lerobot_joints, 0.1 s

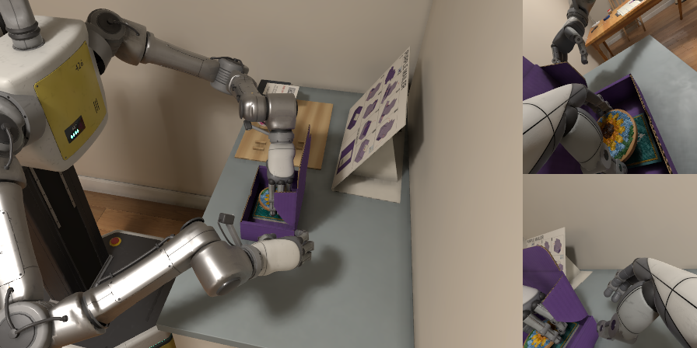R joints 34 51 -28 107 77 -45 48, 682 -168 929, -8 79 -61, 99 14 5, 39, tips 14 23 134, 25 79 135, 6 78 135, -11 79 131. L joints 52 34 -46 105 70 -70 -9, 623 17 859, 0 -1 -100, -25 97 -1, 84, tips 11 -3 134, 25 -104 137, 7 -103 135, -11 -46 60. Torso joints 663. Base. Camera 773 -782 1689, -17 72 -68, 97 22 -1
{"right_j1.pos": 34.1, "right_j2.pos": 51.1, "right_j3.pos": -28.1, "right_j4.pos": 106.9, "right_j5.pos": 76.9, "right_j6.pos": -44.8, "right_j7.pos": 47.9, "right_grip.pos": 38, "right_thumb_x.pos": 14.0, "right_thumb_y.pos": 22.8, "right_thumb_z.pos": 133.8, "right_index_x.pos": 24.6, "right_index_y.pos": 78.7, "right_index_z.pos": 135.2, "right_middle_x.pos": 6.2, "right_middle_y.pos": 78.4, "right_middle_z.pos": 135.4, "right_ring_x.pos": -11.0, "right_ring_y.pos": 79.1, "right_ring_z.pos": 131.1, "left_j1.pos": 51.8, "left_j2.pos": 34.3, "left_j3.pos": -46.4, "left_j4.pos": 105.1, "left_j5.pos": 70.0, "left_j6.pos": -70.4, "left_j7.pos": -8.8, "left_grip.pos": 81, "left_thumb_x.pos": 10.7, "left_thumb_y.pos": -2.6, "left_thumb_z.pos": 134.1, "left_index_x.pos": 25.4, "left_index_y.pos": -103.9, "left_index_z.pos": 136.8, "left_middle_x.pos": 7.1, "left_middle_y.pos": -102.5, "left_middle_z.pos": 135.0, "left_ring_x.pos": -11.2, "left_ring_y.pos": -46.4, "left_ring_z.pos": 59.9, "t1.pos": 663.4, "forward.pos": 0.0, "left.pos": 0.0, "turn_left.pos": 0.0}

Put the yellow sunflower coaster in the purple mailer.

{"right_j1.pos": 34.1, "right_j2.pos": 51.1, "right_j3.pos": -28.1, "right_j4.pos": 106.8, "right_j5.pos": 77.0, "right_j6.pos": -44.8, "right_j7.pos": 47.8, "right_grip.pos": 38, "right_thumb_x.pos": 13.9, "right_thumb_y.pos": 23.0, "right_thumb_z.pos": 133.8, "right_index_x.pos": 24.4, "right_index_y.pos": 78.4, "right_index_z.pos": 135.8, "right_middle_x.pos": 6.1, "right_middle_y.pos": 78.5, "right_middle_z.pos": 135.3, "right_ring_x.pos": -11.0, "right_ring_y.pos": 79.1, "right_ring_z.pos": 131.1, "left_j1.pos": 49.8, "left_j2.pos": 33.8, "left_j3.pos": -47.3, "left_j4.pos": 104.3, "left_j5.pos": 68.0, "left_j6.pos": -68.3, "left_j7.pos": -10.0, "left_grip.pos": 67, "left_thumb_x.pos": 6.7, "left_thumb_y.pos": -17.7, "left_thumb_z.pos": 134.1, "left_index_x.pos": 25.1, "left_index_y.pos": -101.9, "left_index_z.pos": 137.6, "left_middle_x.pos": 6.9, "left_middle_y.pos": -89.7, "left_middle_z.pos": 134.3, "left_ring_x.pos": -11.2, "left_ring_y.pos": -46.5, "left_ring_z.pos": 59.8, "t1.pos": 663.5, "forward.pos": 0.1, "left.pos": 0.1, "turn_left.pos": 0.0}
